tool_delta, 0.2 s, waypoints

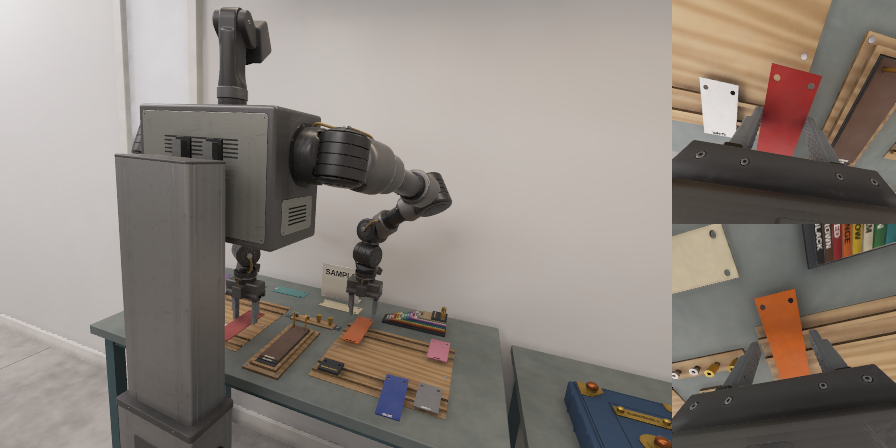R 125 531 1097, 0 100 0, 93 0 -37, 68. L -242 519 999, 1 100 0, 93 -1 -37, 57. Base. Camera 1437, 1 21 98, 100 -7 0

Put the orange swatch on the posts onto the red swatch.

R500501500500500500500 L512542469501500500490 B500500500
